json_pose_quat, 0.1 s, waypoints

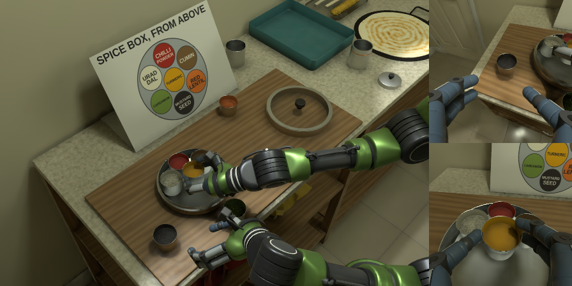R 685 155 87, 82 -26 -50, -22 -97 14, 47, tips 0 -33 145, 12 29 146, -12 35 147. L 545 341 140, 76 8 -64, 0 -99 -12, 62, tips 0 40 145, 12 -39 146, -12 -40 147. Camera 304 726 990, 32 -57 -76, -87 -48 -1
{"right": {"position": [0.685, 0.155, 0.087], "rotation": [0.117, 0.865, -0.062, 0.485], "gripper": 0.047, "thumb": [0.000, -0.033, 0.145], "index": [0.012, 0.029, 0.146], "middle": [-0.012, 0.035, 0.147]}, "left": {"position": [0.545, 0.341, 0.140], "rotation": [0.055, -0.906, 0.026, -0.419], "gripper": 0.062, "thumb": [0.000, 0.040, 0.145], "index": [0.012, -0.039, 0.146], "middle": [-0.012, -0.040, 0.147]}}

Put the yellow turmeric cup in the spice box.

{"right": {"position": [0.686, 0.156, 0.064], "rotation": [0.115, 0.865, -0.062, 0.485], "gripper": 0.033, "thumb": [0.000, -0.030, 0.144], "middle": [-0.012, 0.028, 0.146]}, "left": {"position": [0.545, 0.341, 0.141], "rotation": [0.053, -0.906, 0.028, -0.419], "index": [0.012, -0.038, 0.146]}}
